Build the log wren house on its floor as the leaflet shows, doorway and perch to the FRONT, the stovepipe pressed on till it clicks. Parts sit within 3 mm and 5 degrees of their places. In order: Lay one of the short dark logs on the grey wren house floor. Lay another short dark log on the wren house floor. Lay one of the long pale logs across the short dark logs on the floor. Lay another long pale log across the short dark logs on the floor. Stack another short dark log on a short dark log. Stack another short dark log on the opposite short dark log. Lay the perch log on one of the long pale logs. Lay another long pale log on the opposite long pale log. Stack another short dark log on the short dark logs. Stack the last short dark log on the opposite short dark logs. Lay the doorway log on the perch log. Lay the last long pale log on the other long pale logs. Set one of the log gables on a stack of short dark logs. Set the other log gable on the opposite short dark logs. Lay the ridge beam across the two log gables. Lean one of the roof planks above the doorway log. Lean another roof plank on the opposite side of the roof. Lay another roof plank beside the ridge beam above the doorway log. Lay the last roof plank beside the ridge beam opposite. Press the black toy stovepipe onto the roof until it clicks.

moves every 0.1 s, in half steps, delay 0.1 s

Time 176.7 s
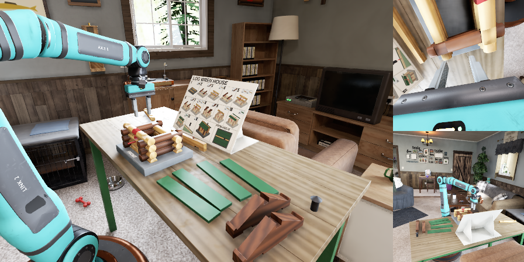C522 R440566471500600499418500443046

R475516628
R476516629502506501500
R476516628502506501500
R478518626502508501500
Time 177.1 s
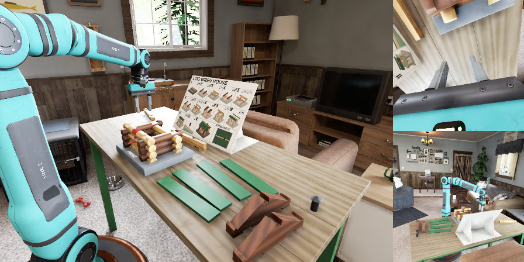C522 R435569494500600500415500447046

R477520627501506498500
R477522626501506498500
R476522626502506501500
R478522624502508501500
